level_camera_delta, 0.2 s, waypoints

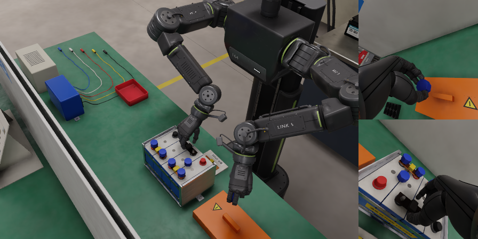R 36 909 786, 0 100 0, -80 0 -61, 21, tips 13 16 105, 13 62 105, 5 36 62, -8 34 56, -18 33 50. L 160 858 541, 0 100 0, 22 0 97, 21, tips 12 -22 104, 20 -56 106, 5 -55 106, -8 -36 47, -18 -35 42. Base. Camera 1055, 0 71 71, 100 0 0

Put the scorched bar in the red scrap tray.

R500507500500501500500t500500500i500500500m500500499r500500500l500500500 L501501500500500500486t501490498i499506499m500505498r500501501l500500500 B500500500
